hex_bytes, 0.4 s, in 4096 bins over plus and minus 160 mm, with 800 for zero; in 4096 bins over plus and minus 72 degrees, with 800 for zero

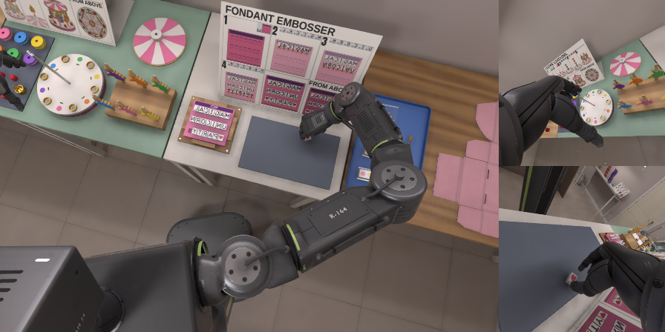R 175 864 270, 0 100 0, -95 0 -30, 12, tips 12 22 104, 13 57 106, 6 36 62, -8 34 55, -18 33 50. L -499 559 291, 0 100 0, 17 0 -99, 81, tips 13 10 103, 18 -89 104, 3 -90 105, -11 -90 102, -24 -88 86. Base. Camera 909, -1 98 20, 100 1 0

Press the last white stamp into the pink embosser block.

7F08048317FF8017F2D9A800800800800800800800800800800800800800800800800800800800800800000800800800800800800800800800800800800800800800800800800
